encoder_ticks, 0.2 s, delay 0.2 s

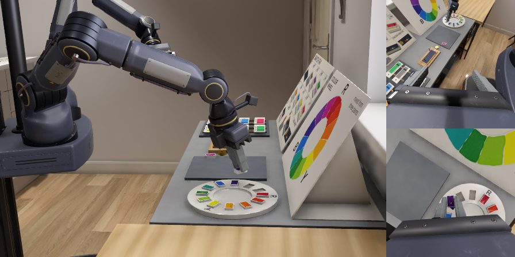R joints 57 47 43 76 137 -48 -29, 552 -473 62, 32 11 -94, 33 -94 0, 18. L joints -10 17 -5 112 39 47 75, 429 49 233, 13 -72 -68, -99 -13 -5, 110. Torso joints 462. Camera 234 -1562 453, 18 95 -25, 98 -19 -4
2699,2583,2535,2911,3605,1496,1718,18,1934,2240,1995,3324,2487,2581,2899,110,462

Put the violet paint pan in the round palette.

2708,2675,2596,2762,3611,1371,1452,0,1934,2240,1995,3324,2487,2581,2899,110,462
